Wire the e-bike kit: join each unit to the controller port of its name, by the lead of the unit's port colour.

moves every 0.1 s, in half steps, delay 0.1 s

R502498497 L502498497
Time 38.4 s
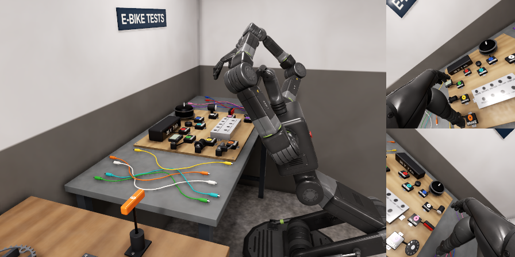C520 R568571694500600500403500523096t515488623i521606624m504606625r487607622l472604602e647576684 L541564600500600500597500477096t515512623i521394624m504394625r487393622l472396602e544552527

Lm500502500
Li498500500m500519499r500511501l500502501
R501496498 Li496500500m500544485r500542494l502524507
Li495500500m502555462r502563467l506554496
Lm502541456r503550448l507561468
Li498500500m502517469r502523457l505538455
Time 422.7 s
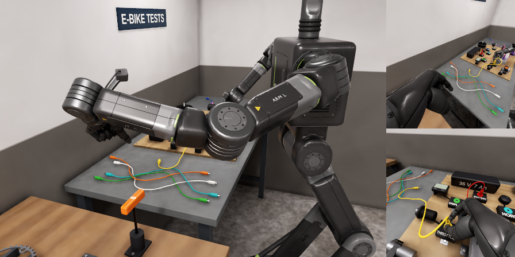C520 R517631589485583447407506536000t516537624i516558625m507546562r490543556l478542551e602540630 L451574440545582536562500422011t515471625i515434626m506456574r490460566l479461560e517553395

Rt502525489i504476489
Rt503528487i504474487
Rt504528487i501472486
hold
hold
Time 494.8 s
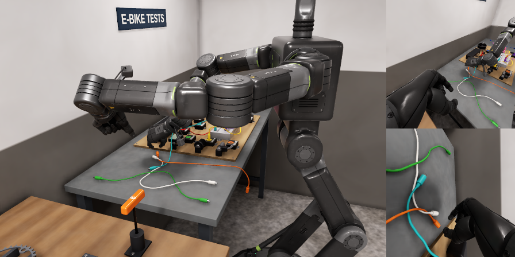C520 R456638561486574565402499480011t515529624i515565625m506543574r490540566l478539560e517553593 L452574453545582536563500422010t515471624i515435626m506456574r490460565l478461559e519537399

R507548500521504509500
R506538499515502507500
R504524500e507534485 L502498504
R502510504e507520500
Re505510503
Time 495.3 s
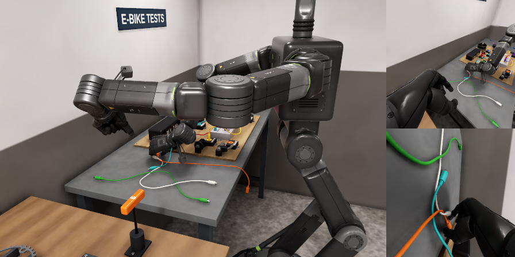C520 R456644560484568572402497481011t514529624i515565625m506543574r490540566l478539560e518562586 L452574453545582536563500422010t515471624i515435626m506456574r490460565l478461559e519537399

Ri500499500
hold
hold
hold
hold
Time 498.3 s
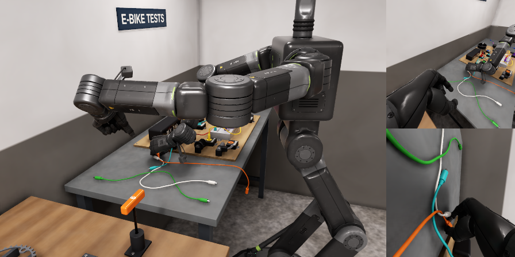C520 R456644561484568571402497481004t514534624i516560625m507544564r490541558l478541552e518562587 L452574453545582536563500422010t515471624i515435626m506456574r490460565l478461559e519537399

Rt500498500i500502500
Rt501496500i500504500
Rt501497500i500503500
hold
hold
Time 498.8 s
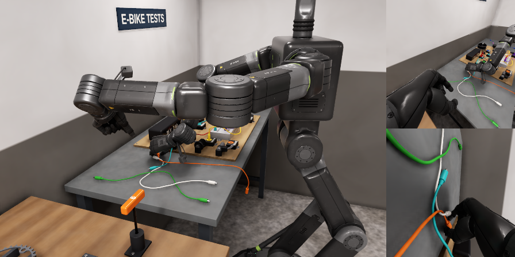C520 R456644561484568571402497481009t514530624i516563625m507544564r490541558l478541552e518562587 L452574453545582536563500422010t515471624i515435626m506456574r490460565l478461559e519537399

hold
hold
hold
hold
Rt501504500i500498500m500499510r500499508l501498507
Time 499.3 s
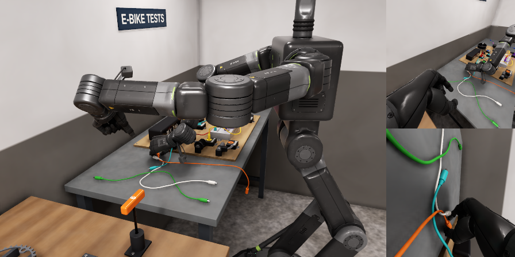C520 R456644561484568571402497481009t514530624i516564625m507544564r490541558l478541552e518562587 L452574453545582536563500422010t515471624i515435626m506456574r490460565l478461559e519537399

Ri500497500
Rt501504500
Rt501504500i500497500
Ri500497500r500500501
Rt500504500i500496500
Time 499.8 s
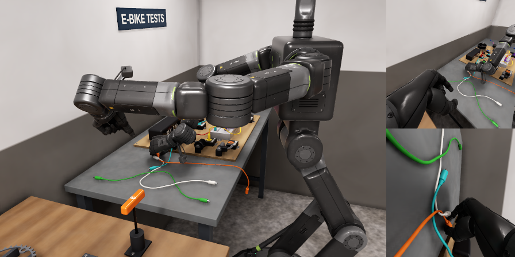C520 R456644561484568571402497481003t514534624i516560625m507543574r490540566l479539559e518562587 L452574453545582536563500422010t515471624i515435626m506456574r490460565l478461559e519537399

Rt501502499i500498499
Rt502514495i502487495m500500498r500500498l500500499
Rt503522491i504480491m500500497r500500497l501500497
Rt502515495i502486495m500500497r500500497
Rt502512496i502489496m500500497r500500497l501501497
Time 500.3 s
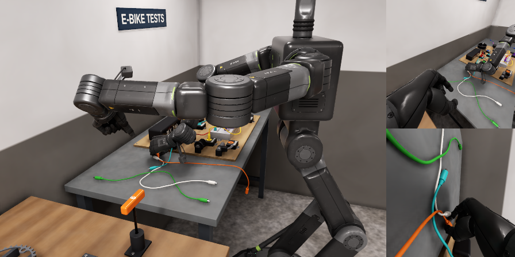C520 R456644561484568571402497481000t515536624i517559625m507543572r490540563l479539557e518562587 L452574453545582536563500422010t515471624i515435626m506456574r490460565l478461559e519537399

Rm500500497r500500497
Rm500500497r500500497l500500498
Rt502513496i502487496m500500497r500500497l500500498
Rt502512496i501488496m500500497l500500498
Rt502513495i501487495m500500497r500501497l500501498
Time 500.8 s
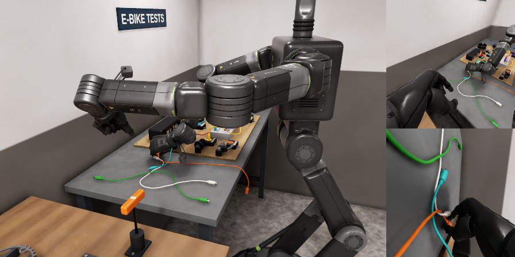C520 R456644561484568571402497481000t515536624i517559625m507543567r490540559l479540554e518562587 L452574453545582536563500422010t515471624i515435626m506456574r490460565l478461559e519537399

Rt502514495m500500497l500501498
Rt502512496i502489496
Rm500501498r499501499l500501499
Rl500501499
hold
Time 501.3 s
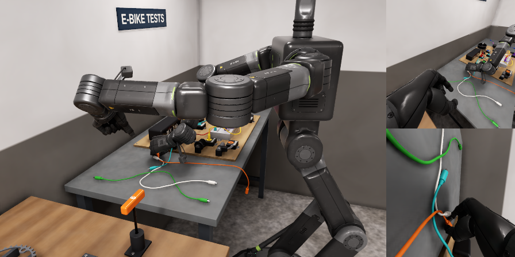C520 R456644561484568571402497481001t515536624i516559625m507544563r490541557l478542551e518562587 L452574453545582536563500422010t515471624i515435626m506456574r490460565l478461559e519537399

Rm500501499r500502499
R502488501
R502474501
R501452503494500498500
R500436507483500496500
R500426512473500494500
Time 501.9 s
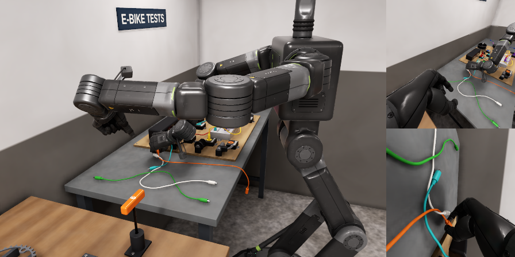C520 R456637561484571568402497481001t515536624i516559625m507545563r490543556l478542551e518557591 L452574453545582536563500422010t515471624i515435626m506456574r490460565l478461559e519537399

R502424516465500492500t502514496i502488496e516442572
R500424514460498491500t502512496e523444575
R500426514459498493500t502515495i502486495e528448571
R500432512464500493500t501512496i501488496
R501444510471500493500
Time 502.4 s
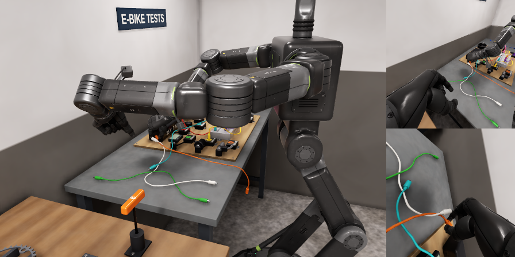C520 R456620563489589544402497481001t515536624i516559625m507545563r490543556l478542551e524545609 L452574453545582536563500422010t515471624i515435626m506456574r490460565l478461559e519537399

R501466506482500495500i502488496
R501484506
hold
hold
hold
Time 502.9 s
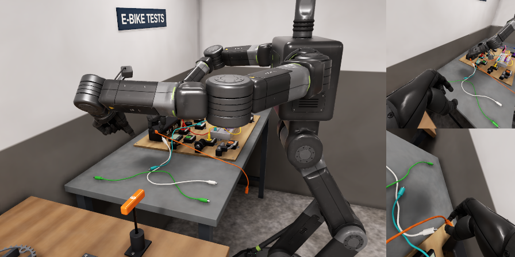C520 R456616563491593536402498481001t515536624i516559625m507545563r490543556l478542551e526543613 L452574453545582536563500422010t515471624i515435626m506456574r490460565l478461559e519537399

hold
hold
hold
hold
hold
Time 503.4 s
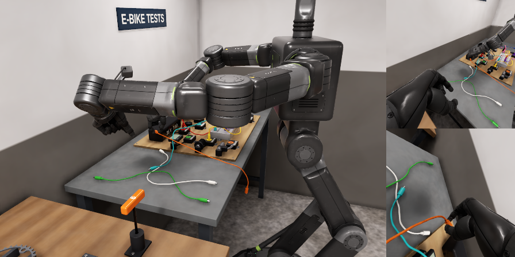C520 R456616563491593536402498481001t515536624i516559625m507545563r490543556l478542551e526543613 L452574453545582536563500422010t515471624i515435626m506456574r490460565l478461559e519537399

hold
R499482487496502500500
R494464472489506498500
R486438451481510497500
R482424436474512495500e482468476
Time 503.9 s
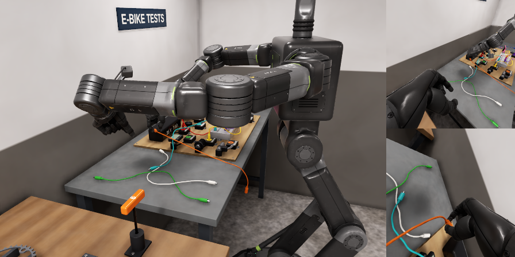C520 R455611558493595531401498484001t514536624i516559625m507545563r490543556l478542551e525541611 L452574453545582536563500422010t515471624i515435626m506456574r490460565l478461559e519537399

R480414428470512495500
R480412428470514495500
R482412429471514498500
R482414429471514498500
R483416430471514498500
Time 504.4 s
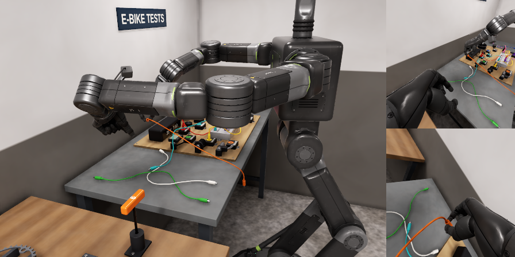C520 R450591540498600507400498496001t514536624i516559625m507545563r490543556l478542551e520534603 L452574453545582536563500422010t515471624i515435626m506456574r490460565l478461559e519537399

R483414430469514499500e482474462
R483414430470514502500e483470460
R482414429470514502500
R482418429470514502500
R483414430470512502500
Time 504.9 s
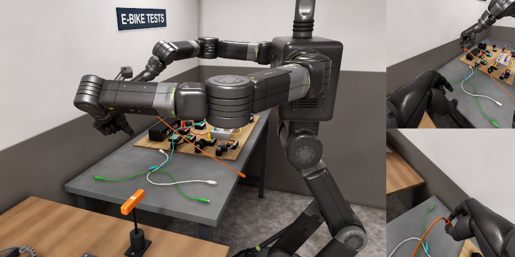C520 R445571521497598482400499508001t514536624i516559625m507545563r490543556l478542551e516528594 L452574453545582536563500422010t515471624i515435626m506456574r490460565l478461559e519537399

R485416431470514502500
R489420436470512502500
R511434464472506503500
R537456505473498504500e516500549
R560486551479490503500t502513496i502486495
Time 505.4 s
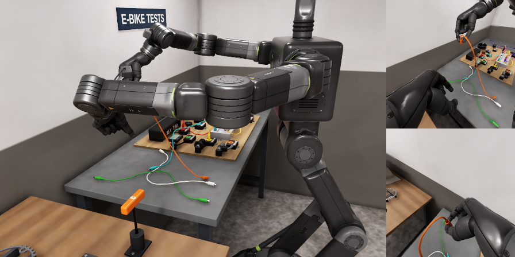C520 R445554508494592460401500515001t514536624i516559625m507545563r490543556l478542551e515526591 L451574453545582536563500422010t515471624i515435626m506456574r490460565l478461559e519537399

R569512578487486501500
R573528590493482500500t503516494i503483493
R572530587496480500500t504520493i504481492
R572532587496480500500t504523491i504478490e570530598
R572530587496480500500t504525489i504476488e580524594
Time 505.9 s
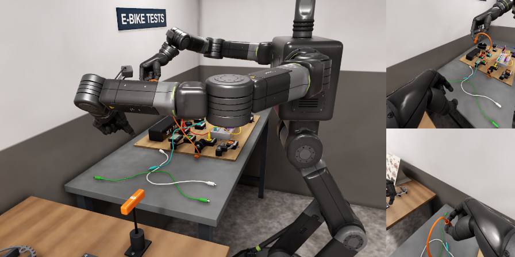C520 R463560529499588453400499500000t514537624i519558625m507545562r490543556l478542551e528533616 L452574453545582536563500422010t515471624i515435626m506456574r490460565l478461559e519537399

R574530588496480500500t504527487i502473486
R574528588494480498500t505527487
R573528590494482498500
R573528590495482497500
R571530586497482498500
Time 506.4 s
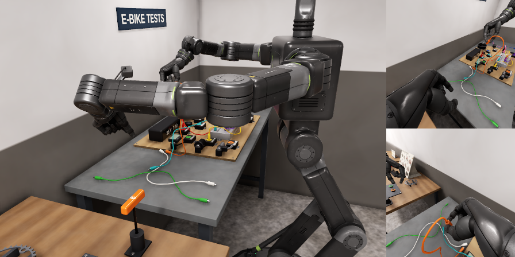C520 R479566548507586449401499486000t514537623i517558625m507545562r490543556l478542551e552539636 L452574453545582536563500422010t515471624i515435626m506456574r490460565l478461559e519537399

R569530585494480498500
R568532587494478498500
R564534589494478498500t506524490i504476489
R561538589495478497500t506521491i503479490
R557540592495476497500t505514495i502486494
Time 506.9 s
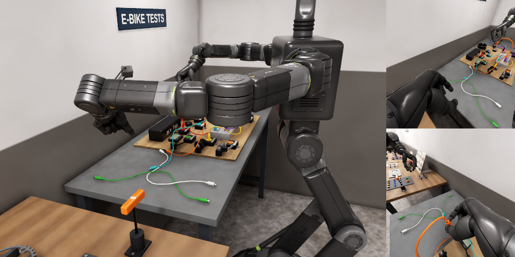C520 R495575570517583447405500469000t515537624i517558625m507545562r490543556l478542551e576540645 L452574454545582536563500422010t515471624i515435626m506456574r490460565l478461559e519537399

R554544590495474497500t503511497i500488496
R550546589494474498500t503511496
R549548591492472497500i501488496
R548550592493472496500
R544550590493472496500t501514495i502487495
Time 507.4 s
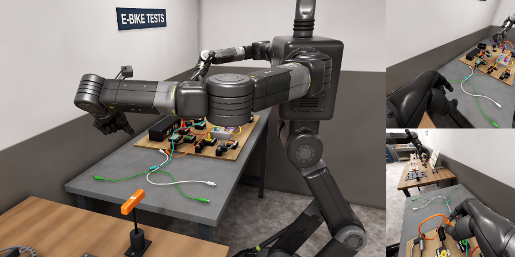C520 R508586592530580448413500450001t517536624i516559625m507545562r490543556l478542551e588539646 L452574454545582536563500422010t515471624i515435626m506456574r490460566l478461559e519537399

R544550590495472497500t501512496i502488495
R542552589495472497500t501513496i502487495
R544556588496472495500t501517494i503484494
R539568580496476495500t501520492i503481492
R534578572496480495500t502522491i504478491e466526494
